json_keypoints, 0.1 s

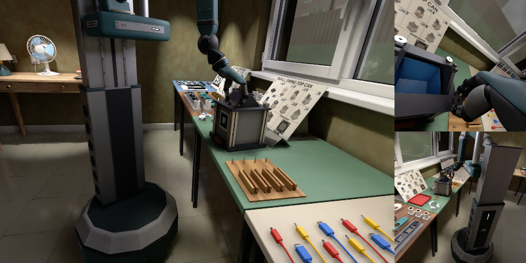R 475 251 913, 1 0 -100, 87 49 1, 17, tips 15 32 123, 24 65 125, 6 64 124. Base. Camera 959 -397 1095, -67 64 -36, 67 74 5
{"arm": {"points": [474.4, 250.6, 1032.9, 459.0, 242.0, 912.8, 491.6, 260.2, 913.1], "thumb": [14.8, 32.4, 123.5], "index": [24.2, 65.4, 125.0], "middle": [6.4, 64.0, 124.4]}, "base": [0.0, 0.0, 0.000]}

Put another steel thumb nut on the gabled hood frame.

{"arm": {"points": [476.0, 249.2, 1031.3, 466.6, 243.9, 911.2, 486.2, 254.9, 911.3], "thumb": [17.2, 52.3, 116.2], "index": [21.8, 52.0, 120.9], "middle": [6.4, 57.4, 122.1]}}
